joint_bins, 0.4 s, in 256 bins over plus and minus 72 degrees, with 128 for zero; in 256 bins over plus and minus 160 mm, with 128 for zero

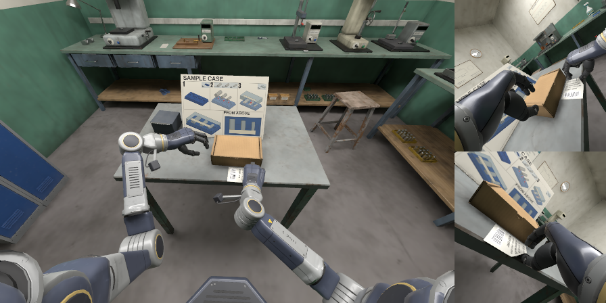R joints 43 17 -91 101 -47 -68 63, 516 -79 25, 54 -17 -83, 83 -6 55, 21, tips 16 28 125, 24 64 125, 7 64 125, -10 41 66, -21 39 59. L joints 10 31 7 84 65 -87 -62, 561 120 127, 28 -50 -82, -41 71 -57, 30, tips 15 -24 124, 24 -69 125, 7 -69 125, -10 -41 66, -21 -39 59. Torso joints 552. Base. Camera 112 3 594, 69 2 -73, 3 -100 0

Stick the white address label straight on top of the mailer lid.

107 138 150 127 155 115 116 58 126 129 128 128 128 128 128 128 128 128 128 128 128 128 128 128 128 128 128 128 128 128 80 128 128 128 128 128 128 128 128 128 128 128 128 128 128 128 128 128 128 128
